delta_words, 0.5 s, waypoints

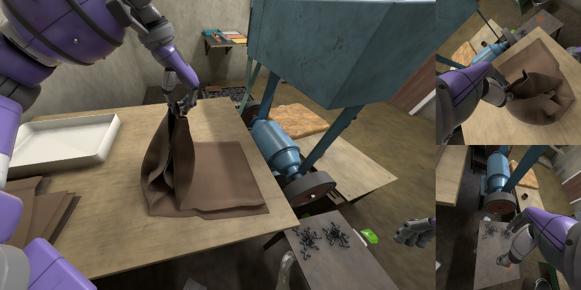R 369 336 30, -8 97 -25, 29 26 92, 69, tips 15 4 124, 21 89 125, 4 89 126, -12 90 122. L -109 200 319, -39 92 -8, -90 -40 -19, 0, tips 18 -48 121, 20 -62 126, 5 -59 124, -13 -55 122. Base. Head 26 46. Camera 410, 0 72 70, 100 0 0

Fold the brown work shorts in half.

R left 1 tipaway 0 close 1t500500500r500500500 L right 70 down 50 away 10 tipnear 1 tipleft 6t501481489i499519493m500507497 B500500500
